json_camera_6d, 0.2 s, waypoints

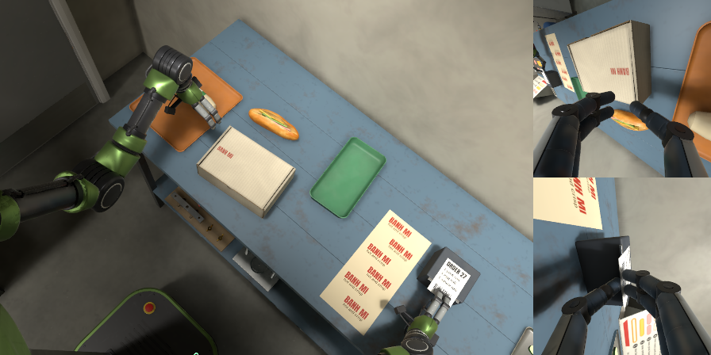R 476 329 1153, 62 -61 50, 19 -51 -84, 0, tips 0 -7 145, 12 9 147, -12 9 147. L -161 -166 1216, 48 60 64, -54 -37 75, 20, tips 0 19 146, 12 -18 146, -12 -18 146. Base. Camera 2071, 8 -39 -92
{"right": {"position": [0.476, 0.329, 1.153], "rotation": [-0.765, -0.613, 0.197, 0.189, -0.506, -0.842], "gripper": 0.000, "thumb": [0.000, -0.007, 0.145], "index": [0.012, 0.009, 0.147], "middle": [-0.012, 0.009, 0.147]}, "left": {"position": [-0.161, -0.166, 1.216], "rotation": [-0.691, 0.707, -0.151, -0.543, -0.370, 0.754], "gripper": 0.020, "thumb": [0.000, 0.019, 0.146], "index": [0.012, -0.018, 0.146], "middle": [-0.012, -0.018, 0.146]}, "base": [0.000, 0.000, 0.000]}

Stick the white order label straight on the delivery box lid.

{"right": {"position": [0.475, 0.329, 1.153], "rotation": [-0.765, -0.613, 0.197, 0.190, -0.507, -0.841], "gripper": 0.000, "thumb": [0.000, 0.000, 0.141], "index": [0.012, 0.000, 0.144], "middle": [-0.012, 0.002, 0.144]}, "left": {"position": [-0.160, -0.166, 1.216], "rotation": [-0.691, 0.707, -0.151, -0.544, -0.370, 0.753], "gripper": 0.020, "thumb": [0.000, 0.019, 0.146], "index": [0.012, -0.018, 0.146], "middle": [-0.012, -0.018, 0.146]}, "base": [0.000, 0.000, 0.000]}
